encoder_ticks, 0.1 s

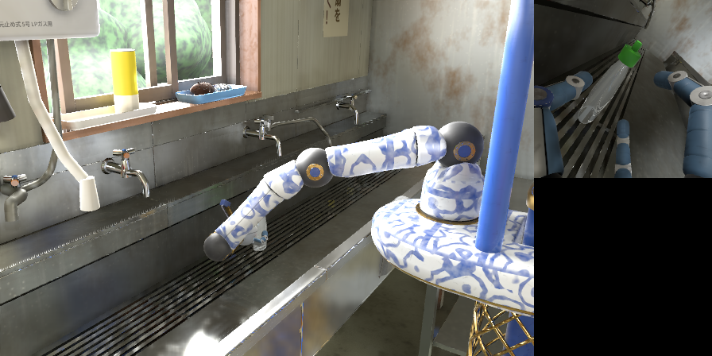R joints -30 95 3 44 105 -100 47, 605 55 125, 21 -97 -9, -97 -22 7, 80, tips 0 -48 147, 42 24 147, -41 24 146. Torso joints 488. Camera -205 1181 716, 54 -78 -31, -82 -57 0
1706,3124,2085,2547,3238,914,2582,80,0,-48,147,42,24,147,-41,24,146,488

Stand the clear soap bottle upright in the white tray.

1714,3136,2083,2536,3233,923,2581,81,0,-48,147,42,24,147,-42,24,146,488
